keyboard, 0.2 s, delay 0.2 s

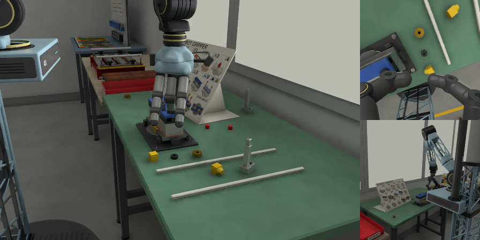R -13 278 793, 0 100 0, -13 0 -99, 26, tips 0 -26 158, 30 124 157, 0 23 161, -30 124 157. Base. Camera 423, 0 36 93, 100 -1 0

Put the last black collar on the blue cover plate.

> f27 s4 e6
